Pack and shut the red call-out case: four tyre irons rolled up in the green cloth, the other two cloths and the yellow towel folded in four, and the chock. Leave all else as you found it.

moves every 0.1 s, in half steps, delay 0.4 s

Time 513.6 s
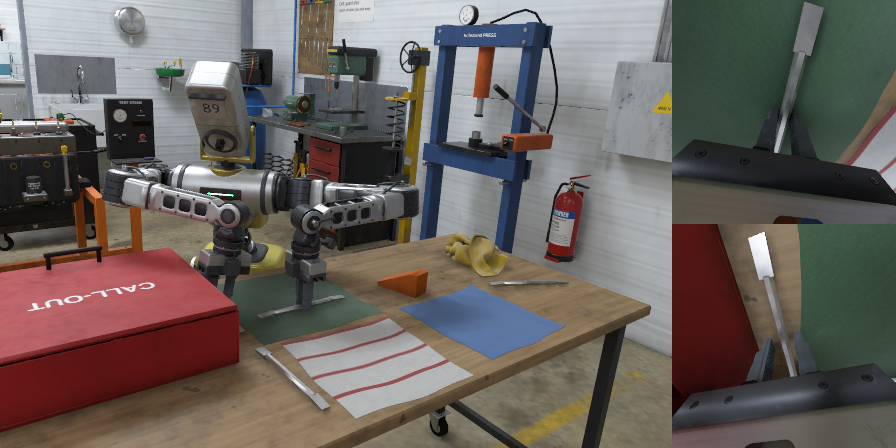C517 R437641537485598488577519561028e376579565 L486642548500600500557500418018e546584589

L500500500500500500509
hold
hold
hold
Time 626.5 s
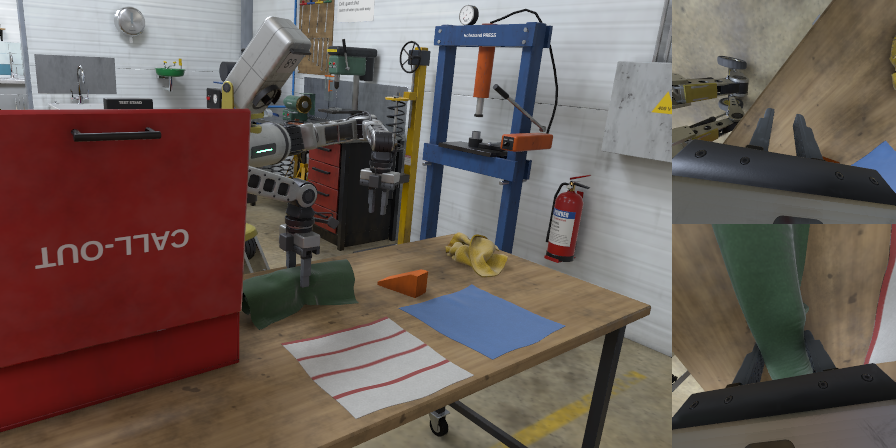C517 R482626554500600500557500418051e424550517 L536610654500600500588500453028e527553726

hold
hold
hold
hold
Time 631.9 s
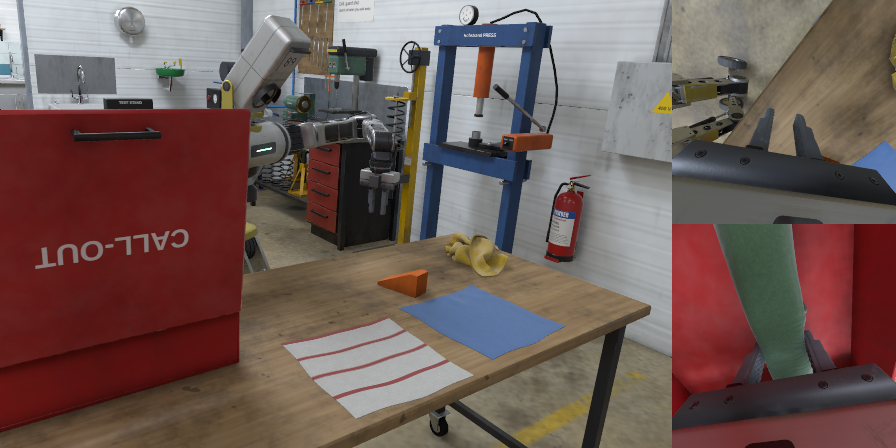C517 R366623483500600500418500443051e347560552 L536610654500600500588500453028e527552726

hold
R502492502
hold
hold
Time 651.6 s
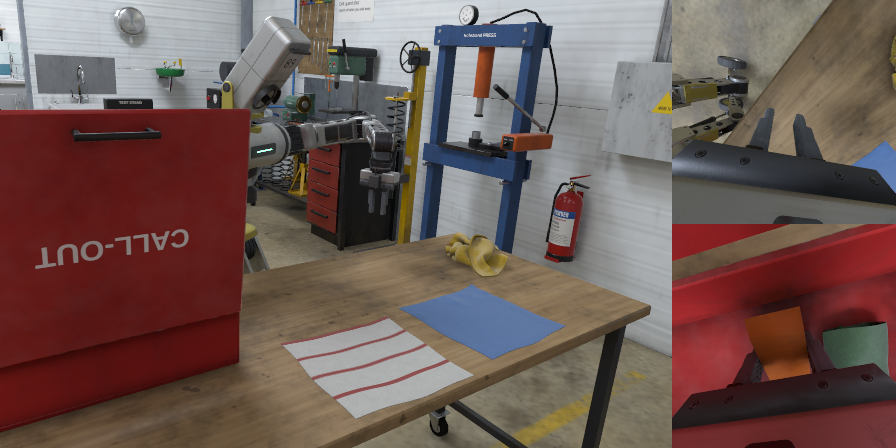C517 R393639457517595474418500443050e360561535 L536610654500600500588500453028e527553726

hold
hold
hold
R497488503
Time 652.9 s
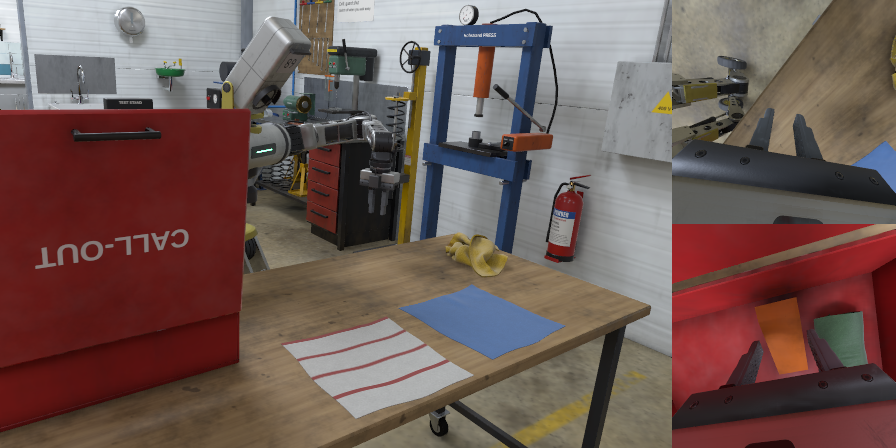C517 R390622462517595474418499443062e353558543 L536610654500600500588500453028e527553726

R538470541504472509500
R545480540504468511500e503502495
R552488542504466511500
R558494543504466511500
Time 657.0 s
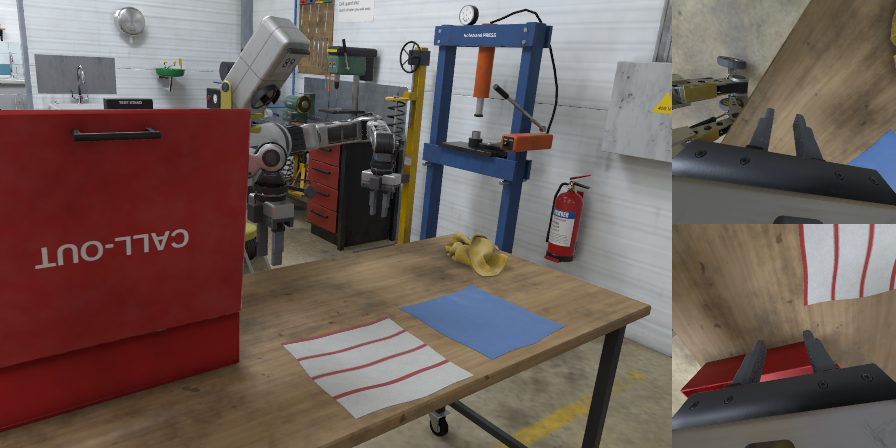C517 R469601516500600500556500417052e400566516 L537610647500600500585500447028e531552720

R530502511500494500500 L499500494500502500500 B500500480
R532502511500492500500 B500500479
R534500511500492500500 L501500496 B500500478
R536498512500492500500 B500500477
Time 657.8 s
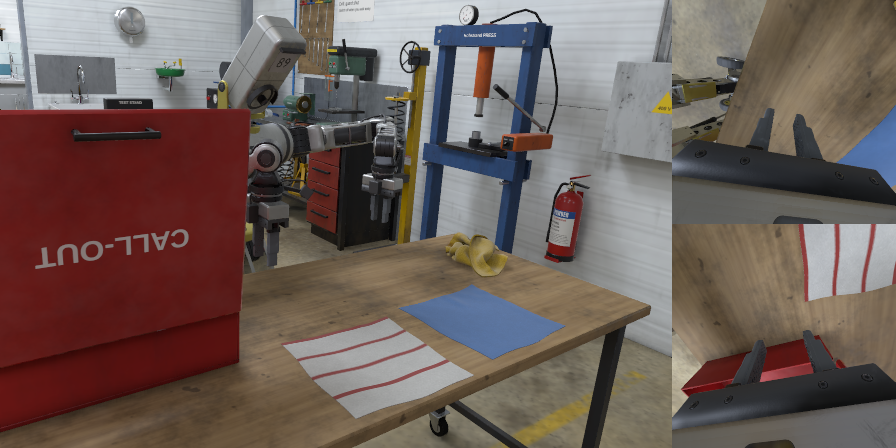C517 R466601516499600500554500416052e398568518 L536610632500600500577500436028e540552705

R542500513500490500500 B500500476
R544500513500490500500 B500500476
R544500515500490500500 B500500476
R542500515500490500500 B500500477
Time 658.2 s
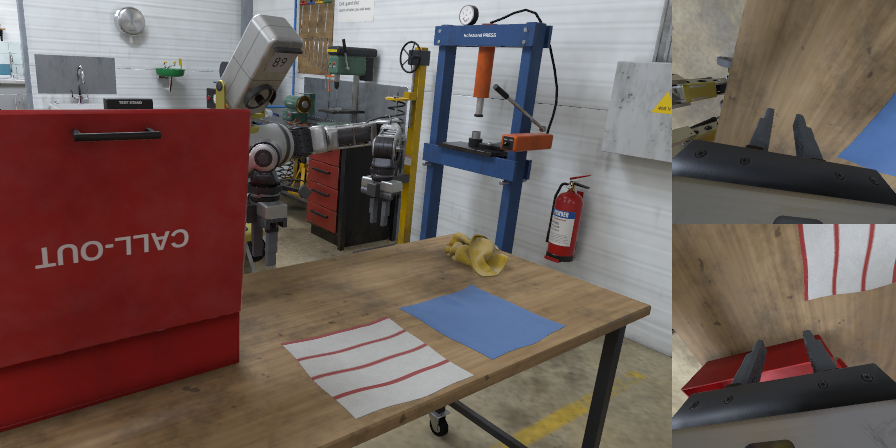C517 R466601516500600500554500416052e397568520 L535610623500600500571500430028e545552694

R540500513500490500500 B500500477
R542500513498492500500 L502500500 B500500478
R540500513498492500500 L502500502 B500500479
R538500512500492500500 L502500502500498500500 B500500480
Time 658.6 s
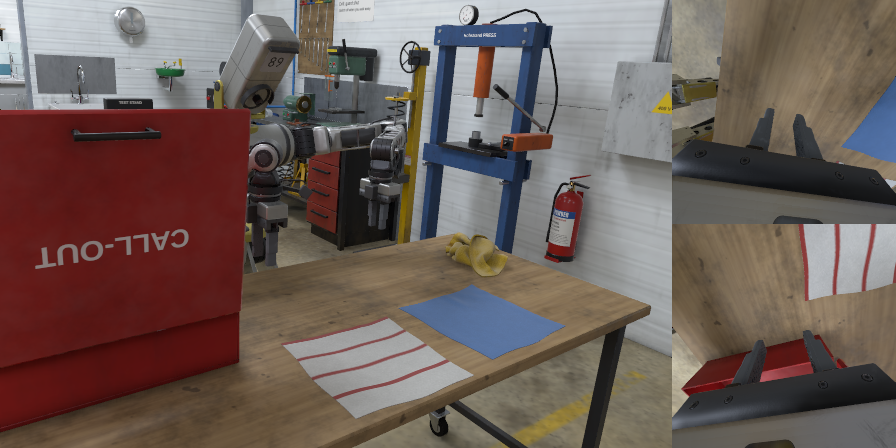C517 R466601516500600500554500416052e398568522 L533610615500600500566500425028e549552685

R538500512500492500500 L500500502 B500500480
R536500512500492498500 L502500502 B500500481
R534500511500492498500 L501500504 B500500483
R532500511500492500500 L501500504 B500500485
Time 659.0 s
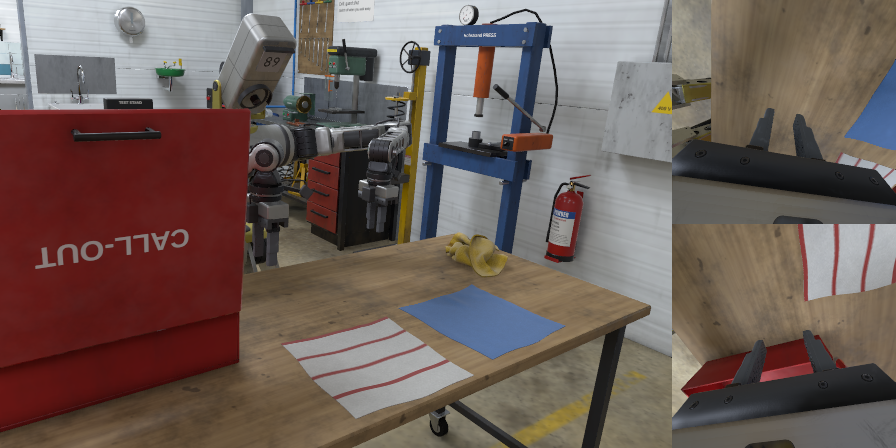C517 R466601516499600500554500416052e398567524 L531610609500600500561500421028e550552680

R530500511500492500500 L501500504500498500500 B500500486
R529500510500494500500 L503500505 B500500487
R525500509500494500500 L503500505 B500500489
R523500507500494500500 L503500507500498500500 B500500491
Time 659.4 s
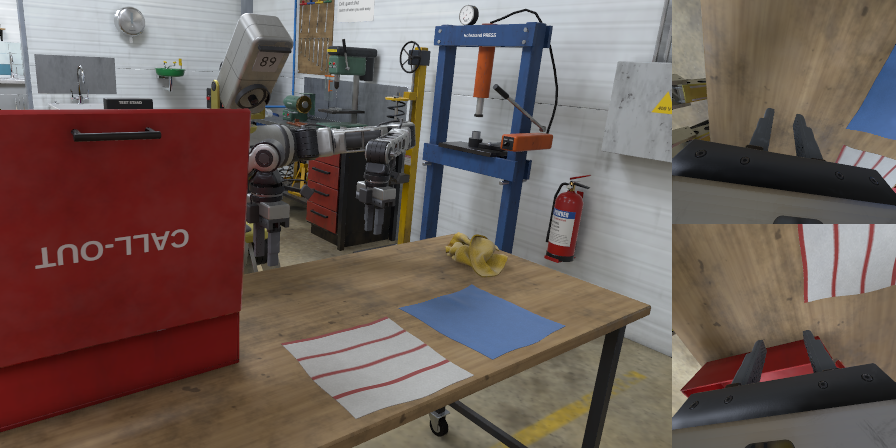C517 R467601516500600500555500416052e399567526 L529610604500600500558500418028e552552673

R521500507500496500500 L501500506 B500500492
R517500506500498500500 L501500504 B500500494
R513500505500498500500 L503500505500498500500 B500500496
R511500504500496500500 L503500507
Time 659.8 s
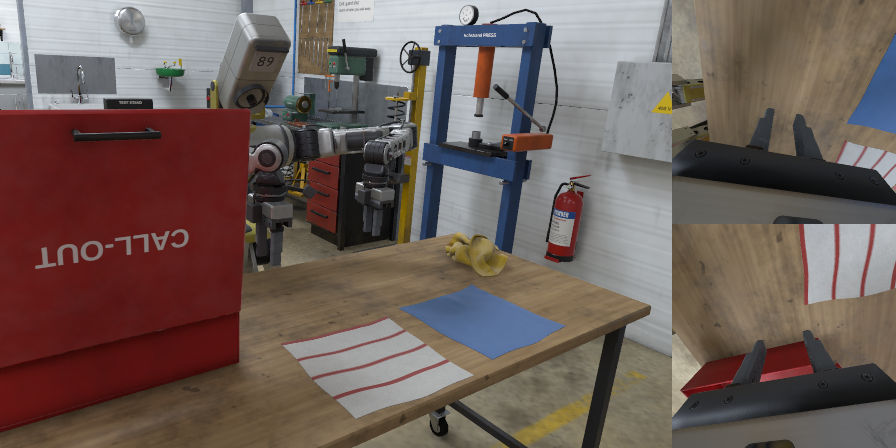C517 R468601516500600500556500417052e400566528 L528610602500600500555500417028e553552669

R509500504 L503500507
R506500501 L503500505500498500500
L502500502
R502500500
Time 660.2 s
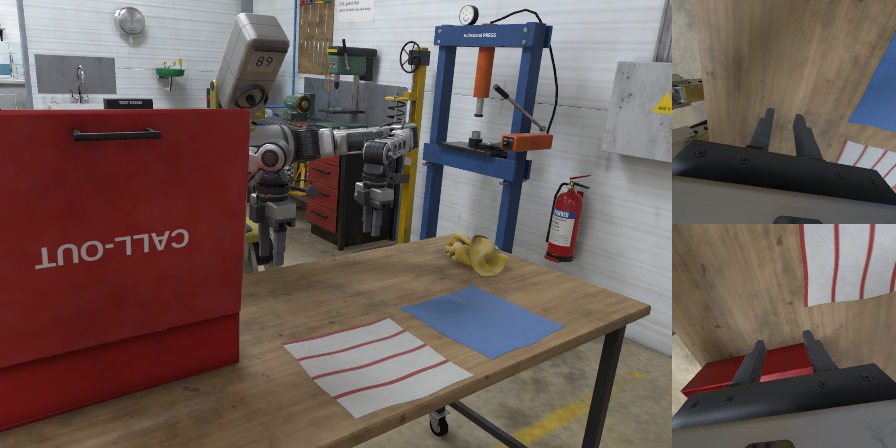C517 R470601517500600500556500417052e402566529 L528610601500600500555500417028e554553668

hold
hold
hold
R500504500 L500504500
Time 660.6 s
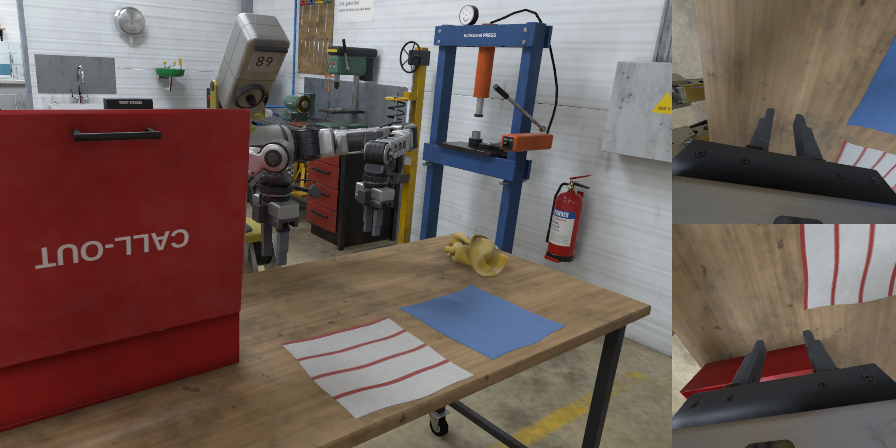C517 R471601517500600500557500418052e403566530 L529610602500600500556500417028e554553669

R500514500e500514500 L500514500e500514500
R500532500e500532500 L500530500e500532500
R500546500e500544500 L500544500e500544500
R500552500e498548500 L500552500e500546500
R500550500e498548500 L500552500e500546500
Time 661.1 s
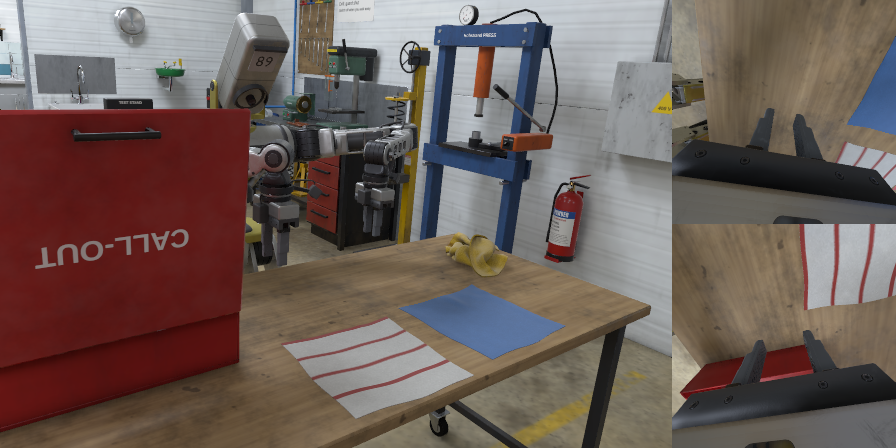C517 R471602517500600500557500418052e403567530 L529611602500600500556500417028e554554669

R500548500e500546500 L500548500e500546500
R500546500e500546500 L500546500e500546500
R500538500e500542500 L500538500e500544500
R500522500e502530500 L500522500e500532500
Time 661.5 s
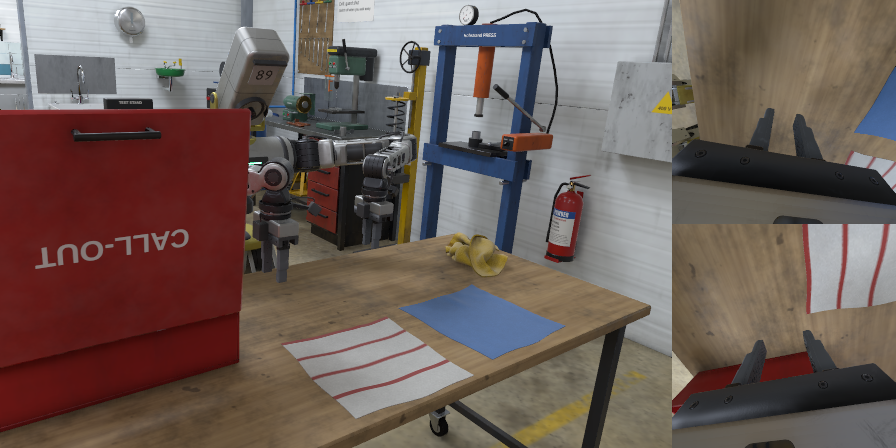C517 R471613517500600500557500418052e403577530 L529622602500600500556500417028e554564669

hold
hold
hold
hold
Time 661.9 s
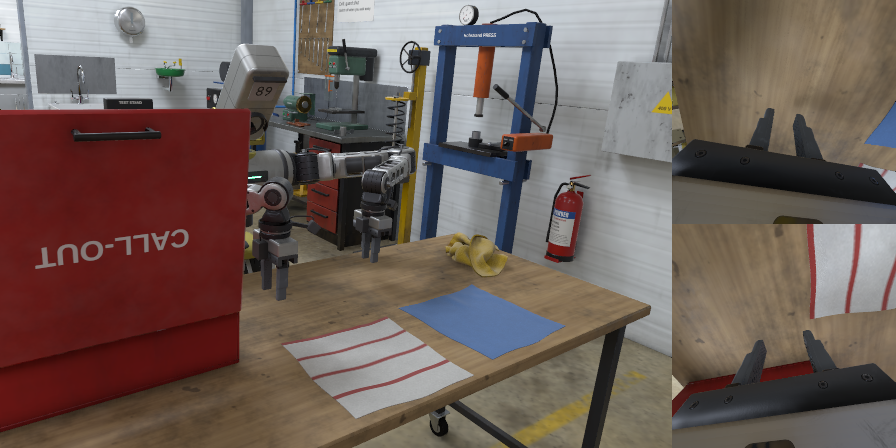C517 R471621517499600500557500418052e403586530 L529630602500600501556500417028e554573669

hold
R500502498 L500502490
R503506495e498492500 L503502478500500500503
R508510491e502490500 L505504458
R509512488e506494501 L506504442500500500507
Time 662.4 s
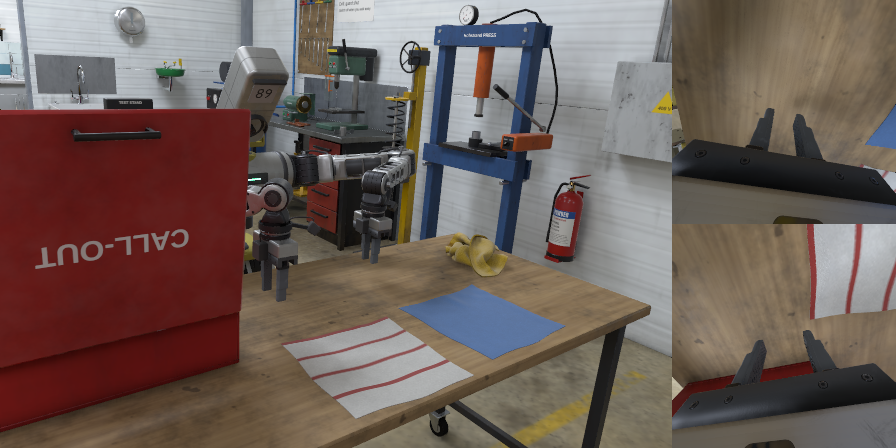C517 R471621517500600500557500418052e403586530 L529630602500600500556500417028e554573669

R514516484e514498503 L507506428
R517520479498500500500e518500504 L509508420498500500503
R521526476 L510510414
R522528474498500498500 L510508412498500498503e483496425
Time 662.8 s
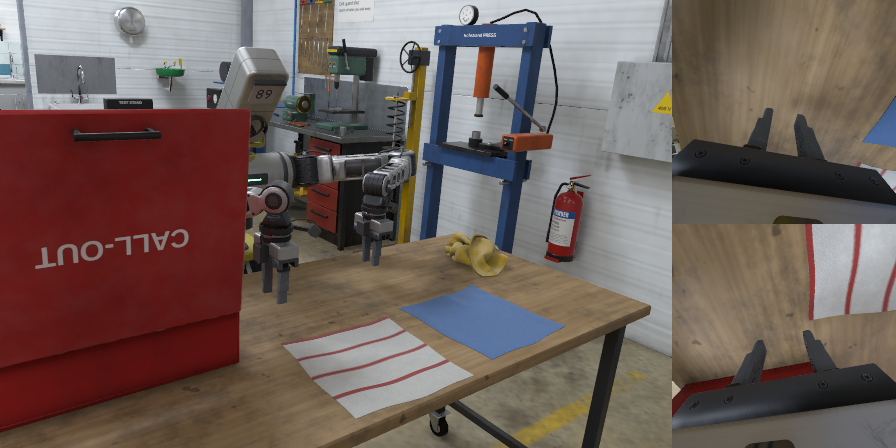C517 R472622516500600500557500418052e404584530 L529631595500600501556501417035e554573661

R522530472 L508508414498498498500e478498422
R522530472 L508508414498498500504e475502427
R522528474 L510508414498500500500
R519524477498500500500 L510508414498500500503
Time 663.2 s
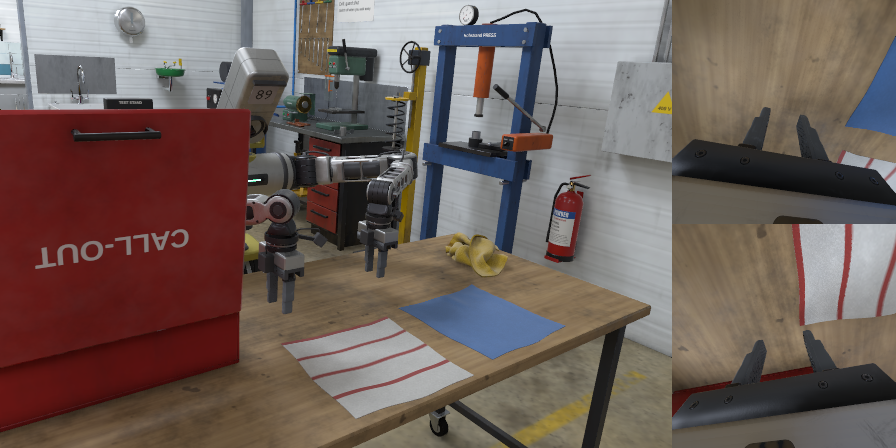C517 R476627511500600499557500418052e408585531 L531632578500600500556500417041e551572645

R514522483 L510508414
R511520488498500498500 L510508414498500498503
R506520491 L508508422
R503518495 L508510432
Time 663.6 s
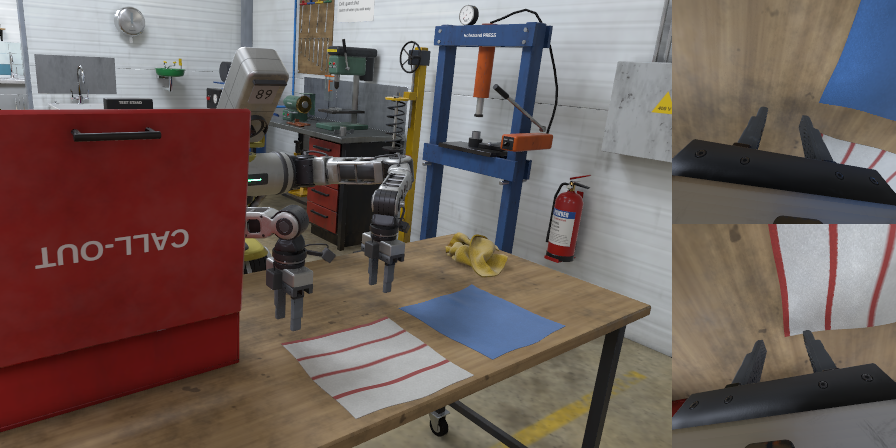C517 R481633505500600499557499418052e415586533 L533634559500600500557500418048e544574628

R505516497 L506516452498500500500
R502516498 L504520470
R500514500 L503522484
R500510500 L501520494
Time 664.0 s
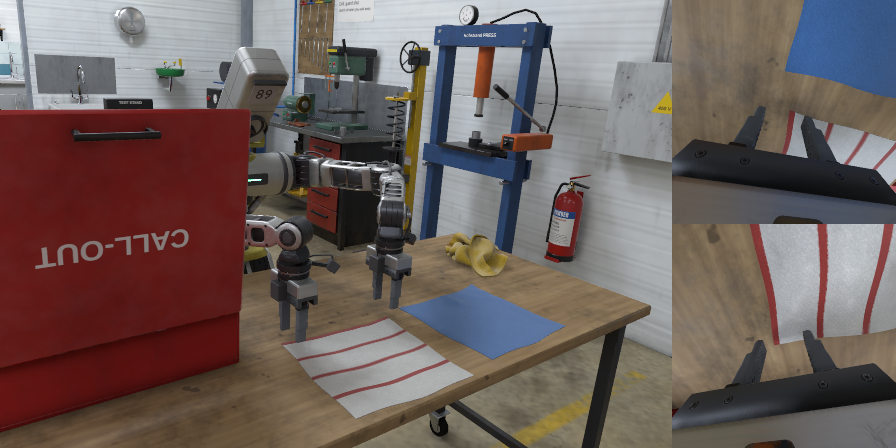C517 R483637503501600498557498418052e417587534 L535636543501600499557499418051e536576616

L500512498
hold
hold
hold
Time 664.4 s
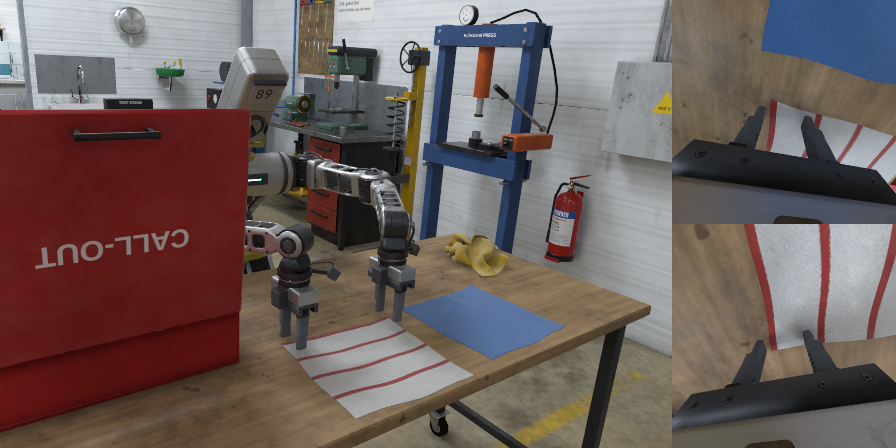C517 R483641503501600498557498418052e417589534 L536640536501600499557499418051e528580608

R500508498 L502510500
R503516497 L500518500
R502514498 L500514500
R500506498500500500493 L500506500500500500494
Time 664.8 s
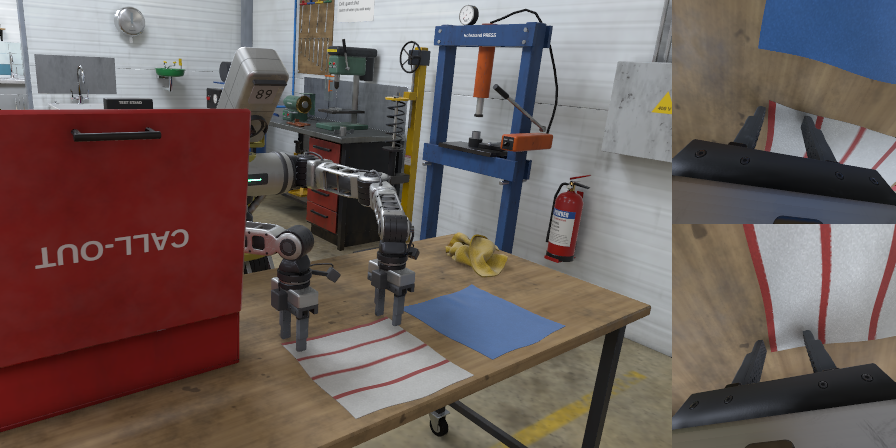C517 R483641503501600498557498418052e417589534 L536641535501600499557498418051e528581608

R501506496 L502506498
R503506495500500502493 L503506497502500500492
R504506493 L504506493
R504506493502500500493 L504506493500500500493
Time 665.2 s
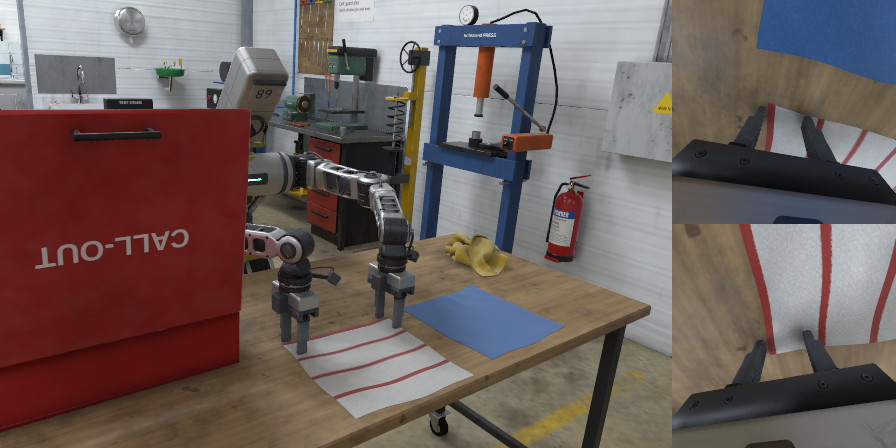C517 R484643502502600498557497418052e418590535 L536643535501600498557498418049e528582608

R506506491 L506506493
R506506493502500500493 L505506495502500502492
R506506493 L506506493
R504506493500500500497 L504508493
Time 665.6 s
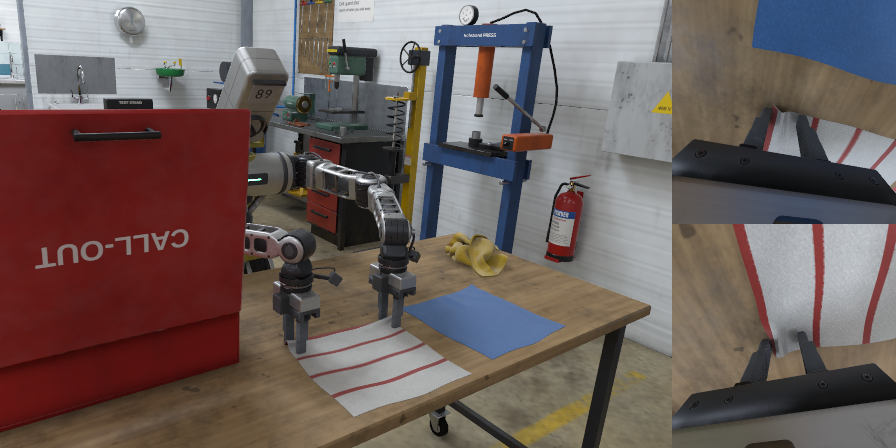C517 R485643501501600498557497418031e420589536 L537643534502600498557497418030e526582606

hold
R501506496
hold
hold
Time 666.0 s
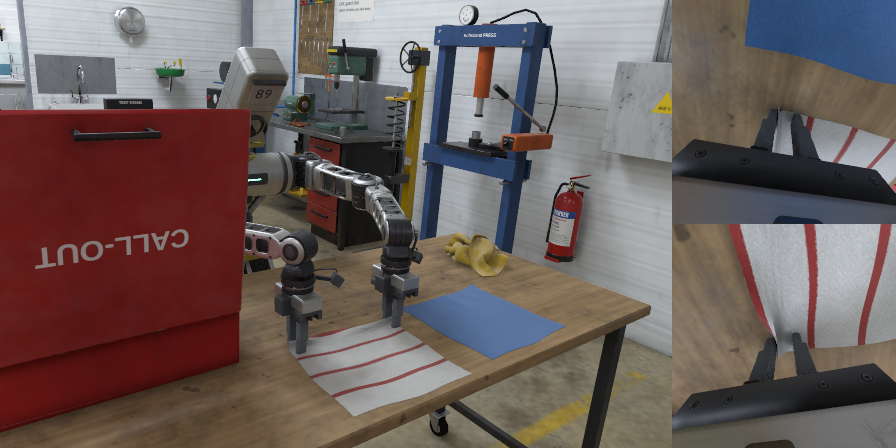C517 R486643500502600498557498418020e423589537 L538643533501600498557498418021e523583604

R500502500500500500497 L500502500500500500496
R498498502500500500490 L500500502500500500490
R497498503 L497498503500500500491
R497500503502500500495 L497498505500500500494
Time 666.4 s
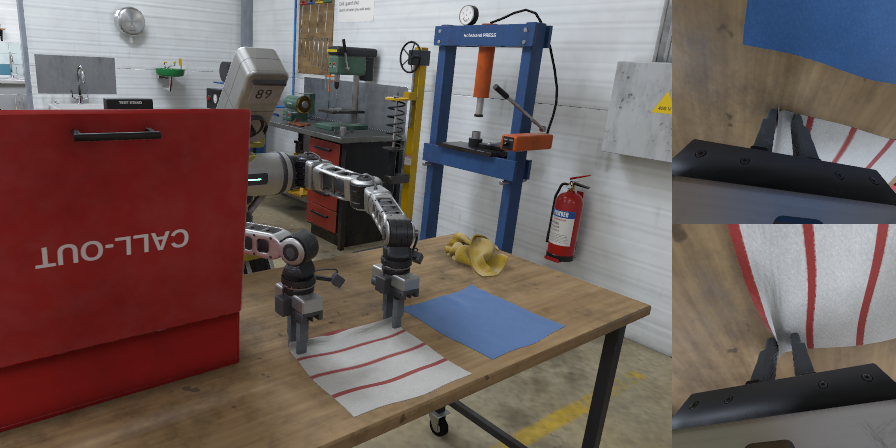C517 R486643499502600498557497418020e423589537 L538643532501600498557498418021e523583604

R497500503500500500495 L497500505
R495502503
hold
L500498502
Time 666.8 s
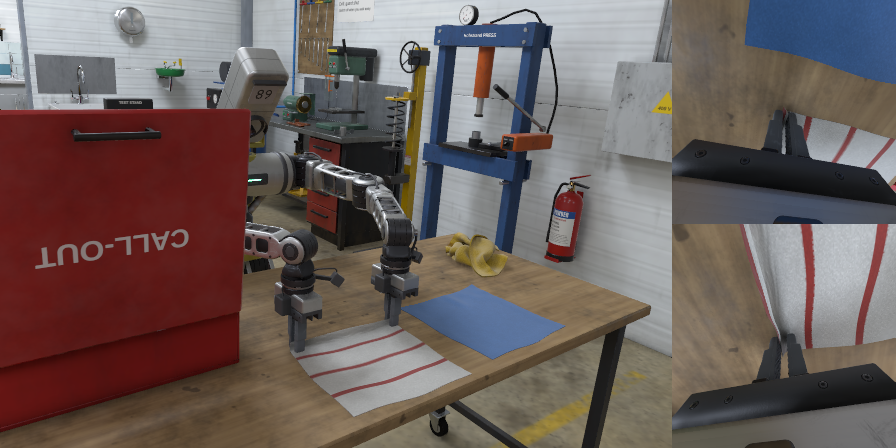C517 R485642500502600498557498418004e422589537 L537642533501600498557498418003e525582605

hold
hold
hold
R494496507502500502500e500502498 L496496507502500500500e505488505
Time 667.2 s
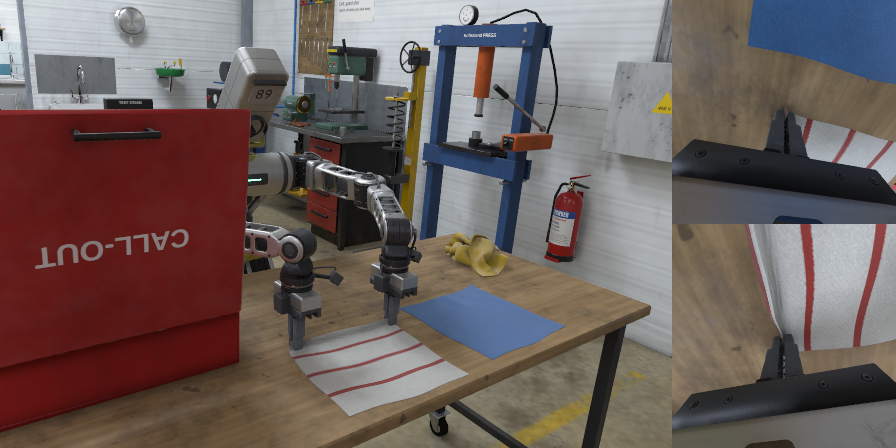C517 R485642500502600498557497418004e421589536 L537642534501600498557498418003e526582606

R488492516e481502492 L488490516
R480490524502500500500 L484486525502500500500
R475488530504500501500 L479486532503500503500
R474488537 L473488541
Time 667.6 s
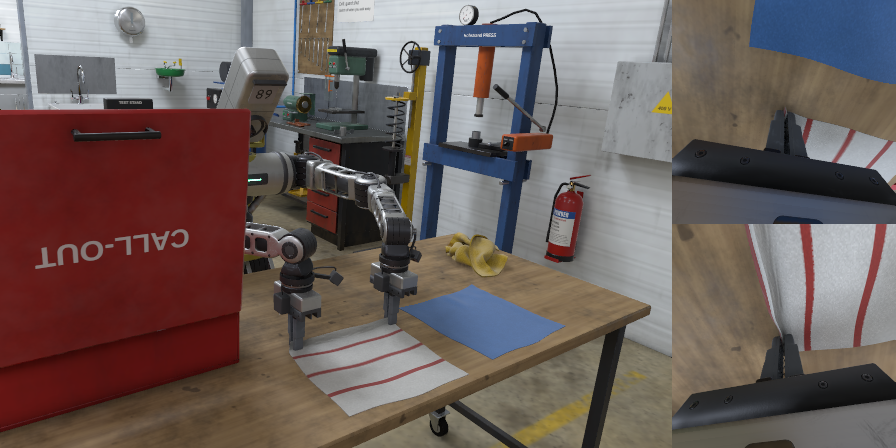C517 R485642501501600498557498418004e420589536 L537642534501600498557498418003e527581606

R470492545 L467492548
R464496554 L462496553e537480547
R459498557 L459500559e534484544
R459500559 L458500563e530490541
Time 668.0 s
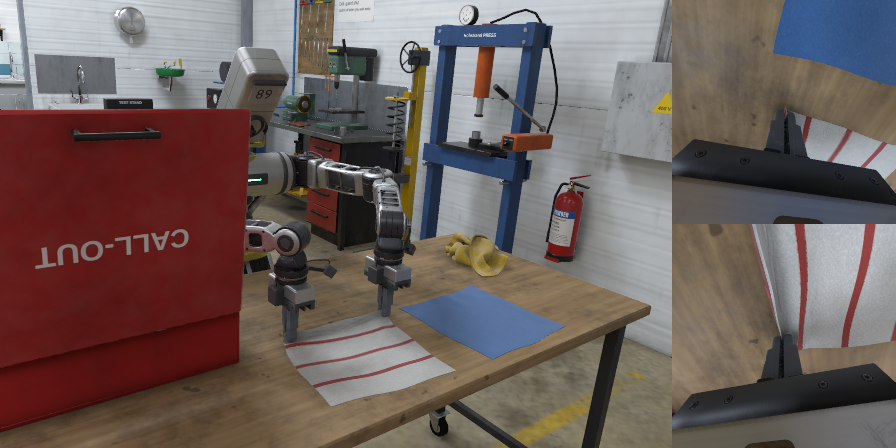C517 R481639506501600500557499418003e414589533 L533639540500600500557500418003e531579611

R458500561 L458500561e526492540
R458500561 L457502560
R459500559 L457500560
R458500561 L458500561
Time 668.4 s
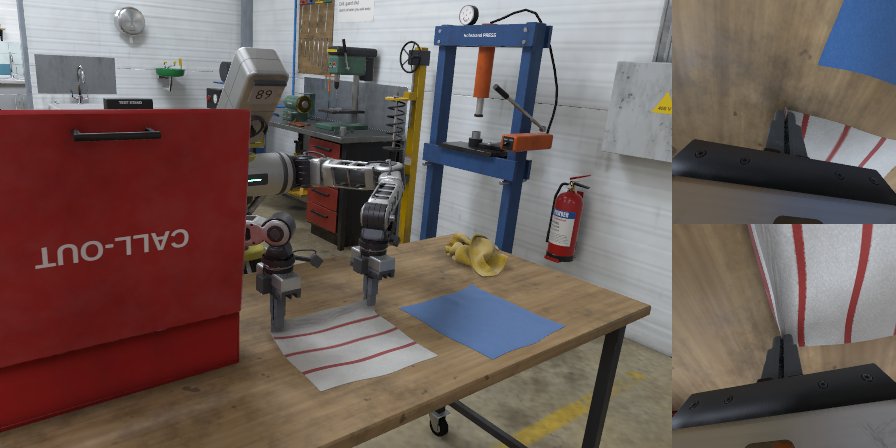C517 R473639518501600500557499418003e403591530 L525639552500600500557500418003e540575621

R458500561 L458500563
R459500559 L458500563e512490529
R459502559 L458500561
R459502559 L458500561
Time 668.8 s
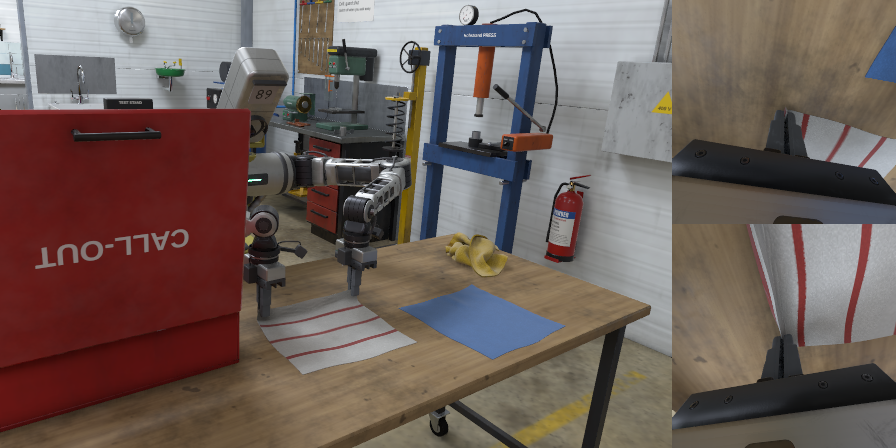C517 R462639533501600500557499418003e391594529 L514639567500600500557500418003e546574631

R459500559 L458500561
R458500561 L458500561
R458500561 L458500561
R462500555 L459500557
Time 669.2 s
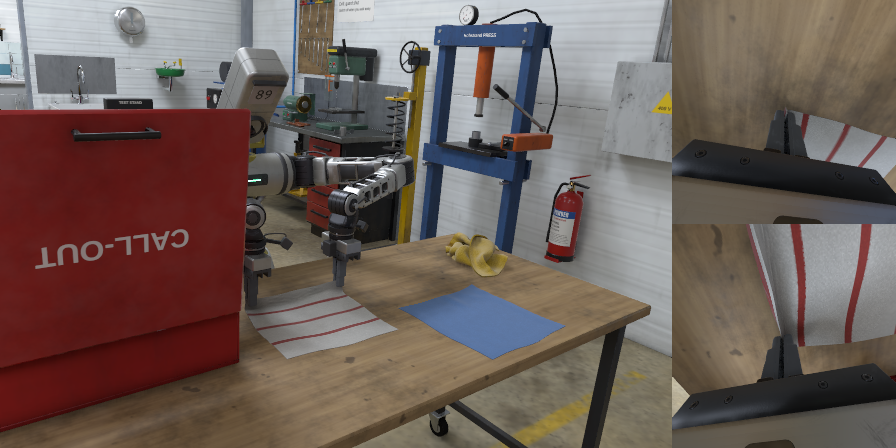C517 R453639546501600500557499418003e384595529 L505639580500600500557500418003e549573637

R465500550 L464500552e499492504
R474500537 L473500539
R482500525 L482500525
L491502512
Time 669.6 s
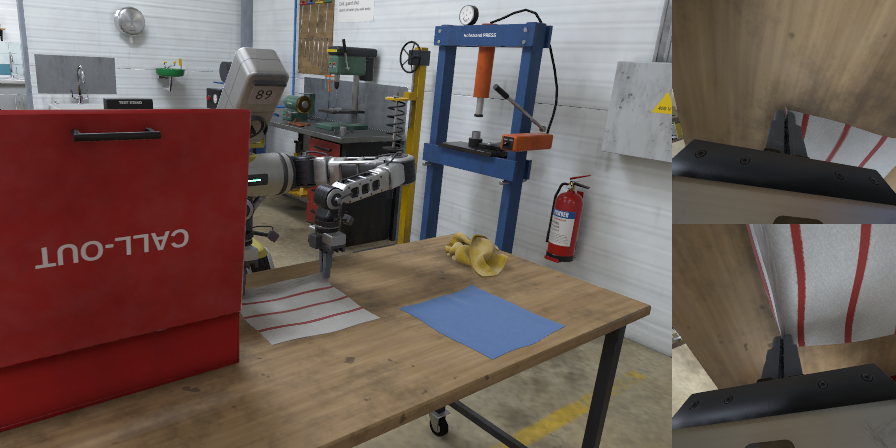C517 R445639558501600500557499418003e379596530 L496639593500600500557500418003e550573640

R497500503
hold
hold
R503492495 L503490495
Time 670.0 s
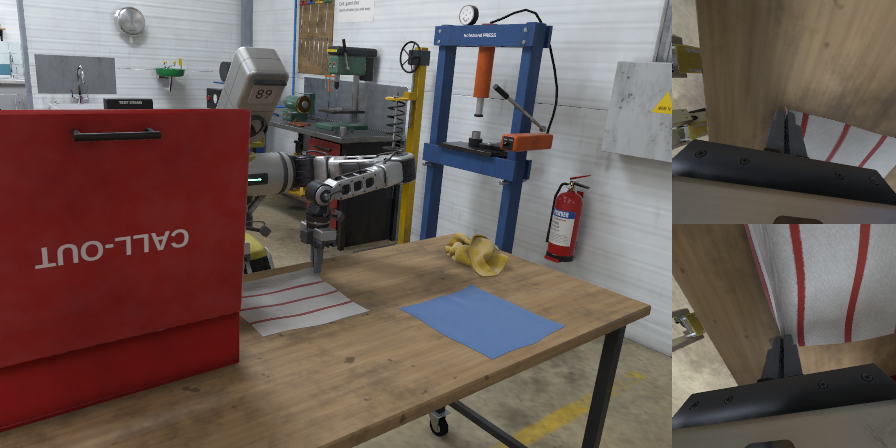C517 R441639564501600500557499418003e378596530 L492639599500600500557500418003e550571641

R506480489502500502500 L506476489
R510466484 L512462482502500500500
R513458476502500502500e509464494 L516454475503500503500
R516456471503500503500e508452493 L519452467503500503500
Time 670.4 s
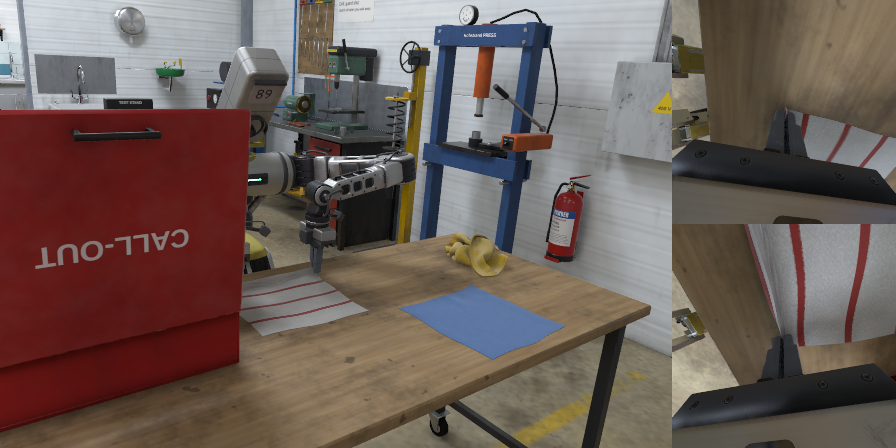C517 R441638564501600500557500418003e378596530 L492638599500600500557500418003e550571641

R520458465e509458496 L520456461503500503500
R523464460503500503500e507462495 L526464456503500503500
R524472456505500503500e509464496 L526470452503500503500
R526480454505500503500 L529478451505500503500
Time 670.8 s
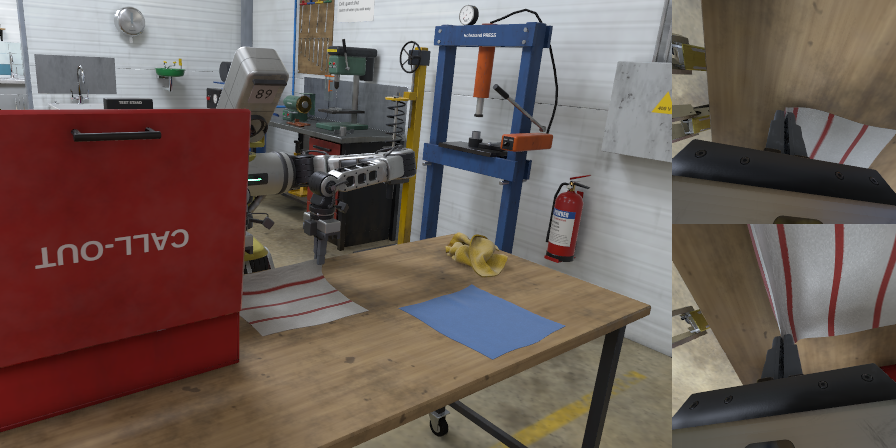C517 R443630559499600502557502418003e380589529 L495629594498600502557503418003e549567641

R526484452503500503500 L529484449
R529492451503500503500e520482500 L532494447503500503500e489496473
R529500451505500503500e518476500 L532500447505500503500
R527508450505500503500e525492499 L530508447505500503500
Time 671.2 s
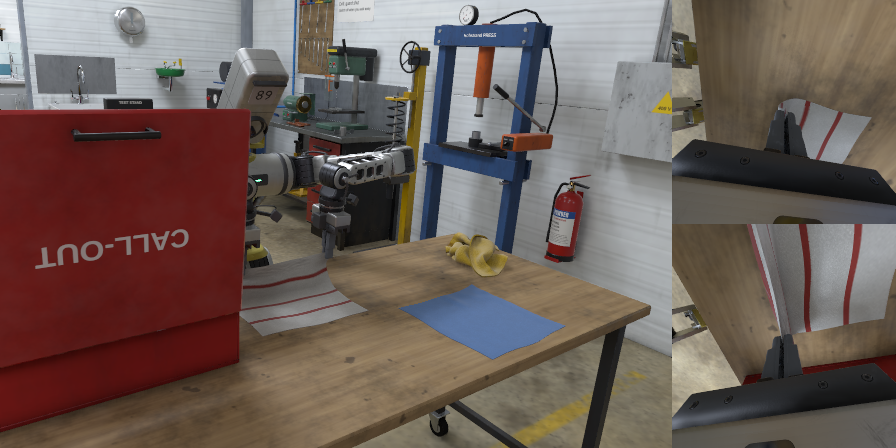C517 R448624551497600505557506418003e381583528 L500622585496600505557506418003e548566639

R524514454503500503500e524504501 L529516451503500503500
R523518460502500502500 L526518456502500500500
R520518465502500502500 L522520464504500501500
R517518469502500502500 L519520467
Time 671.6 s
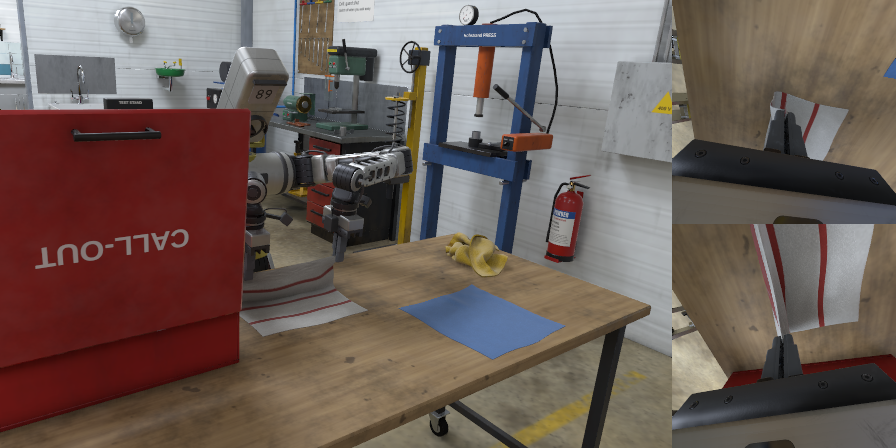C517 R455623539494599510557511419003e387579528 L507621572493599510557512418003e545566631

R516526473503500503500 L518528471502500502500
R516528473 L516530471502500502500
R513530476502500500500 L514532472502500500500e488512479
R510534482 L511534478502500500500e488512479
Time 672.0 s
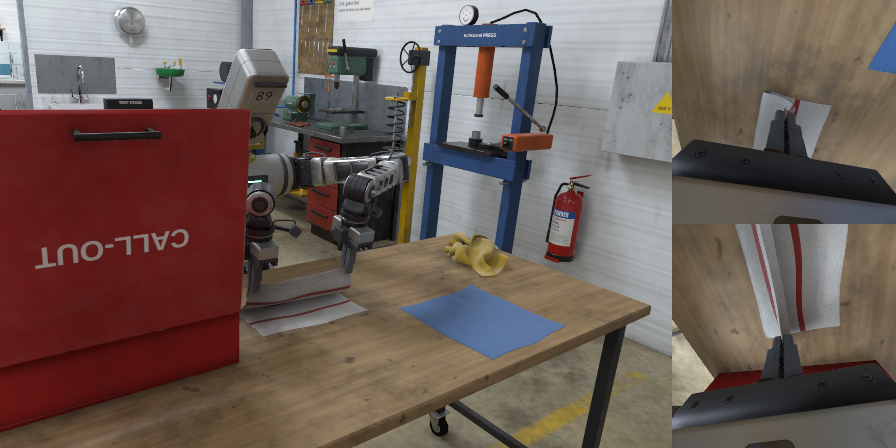C517 R459627531492599512557514419003e392581528 L512626564492599512556514419003e542570625

R508534483500500502500 L512536484e493516486
R507532487 L509536488502500500500e492518488
R506528491500500500500 L506530489
R503526495 L504526493
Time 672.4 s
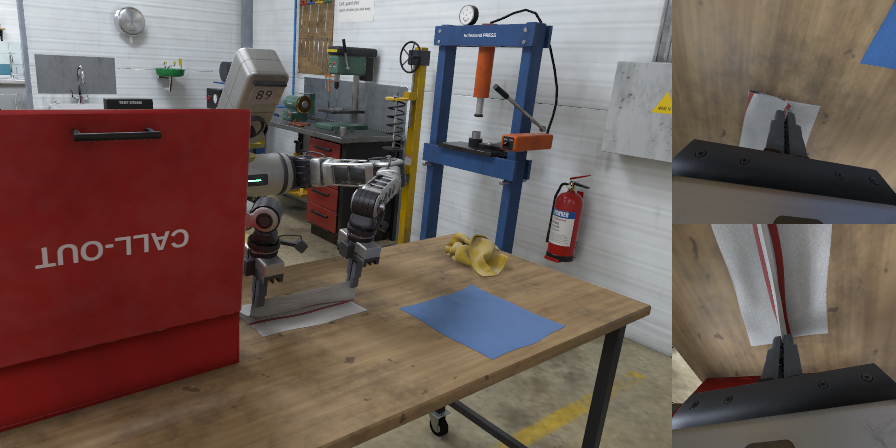C517 R462633526491599514557516419003e396583528 L515633558491599513556516419003e539573620

R501522496 L503522497
R498516498 L502514498
R498512500502500502500
hold
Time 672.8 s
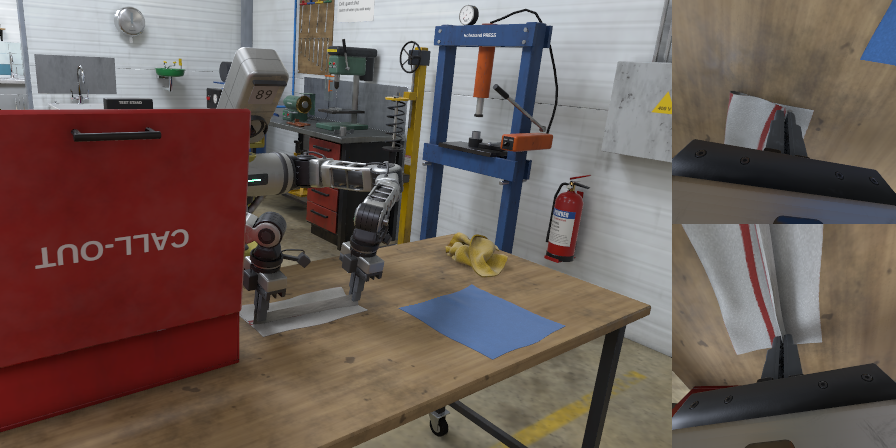C517 R463639524490599514557517419003e397585529 L517639556490598514556517419003e538576618

L500500500
R498504502500500500511 L500500500500500500512
R501504496 L503500495
R504502491500500500516 L506498489500500500523
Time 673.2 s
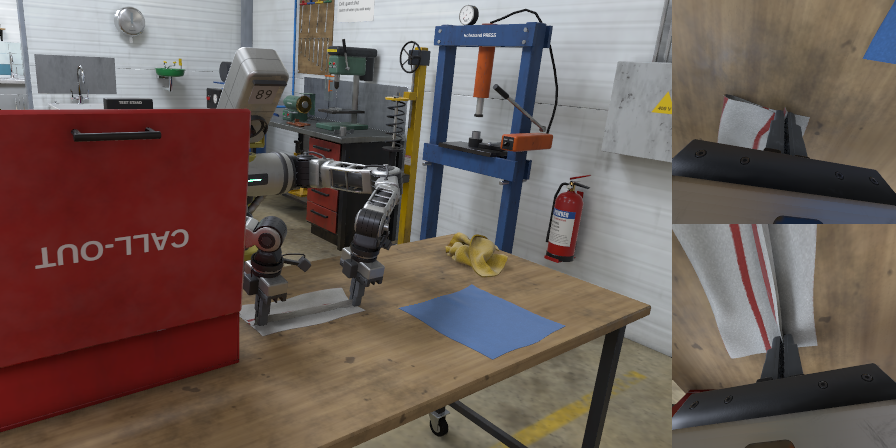C517 R464641524490599514557517419004e398586529 L517641556490599514556517419003e538578618

R509498488 L509498488
R509498488 L509500488
R508500490498500500500 L506502489498500500500
R506500491495500497500 L506500491495500497500
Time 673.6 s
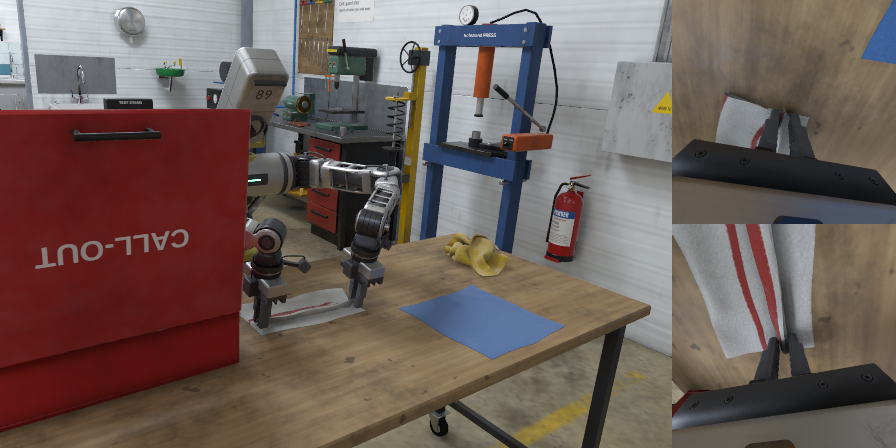C517 R464641523490599514557517419028e399587529 L518641554490599514556517419028e537578617

R508500491488500491500 L506498491488500491500
R509498486481500486500 L509498488482500488500
R512498484479500485500 L511498486479500485500
R512498484481500486500 L512498484481500486500
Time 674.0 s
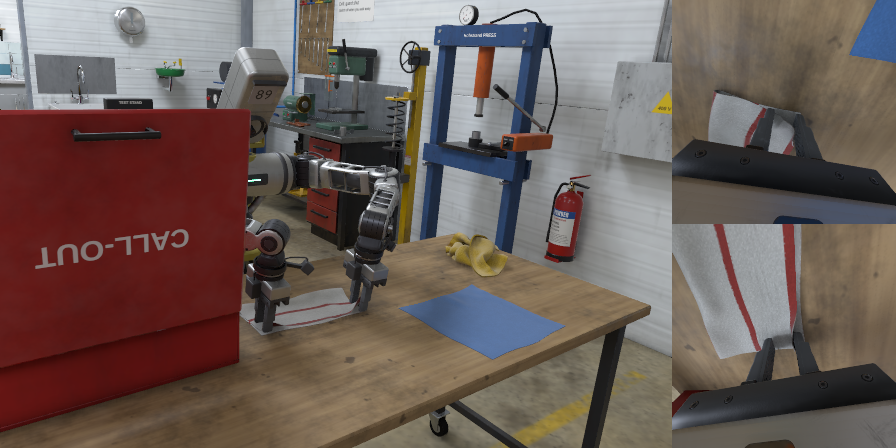C517 R466641520491599512557515419028e400587529 L519641552491599513556515419028e536579616

R512496484488500491500 L512496484488500491500
R512494480497500497500 L512496482
R514492481505500503500 L514492481502498502500
R516488481509500506500 L514488483507500506500
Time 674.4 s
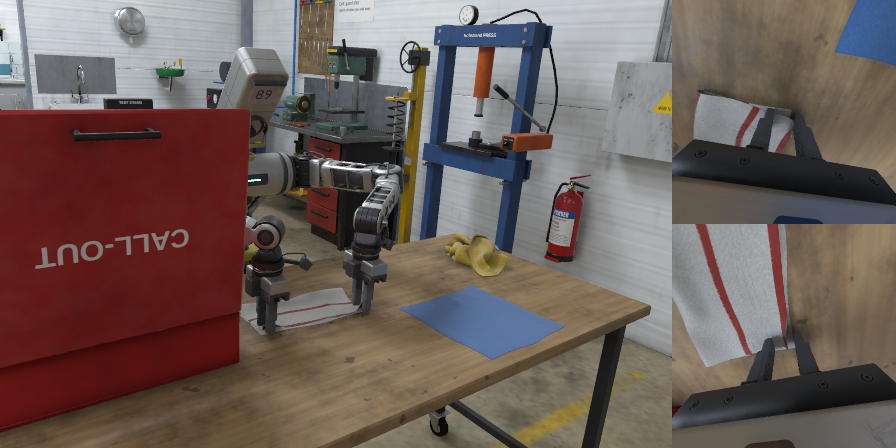C517 R468641518500600500557500418028e397586529 L521641550500600500557500418028e538577619

R517474485 L515474487e485486483
R516462493 L516460493504500501500
R511460498 L514458501
R508470500 L510470502500500500500
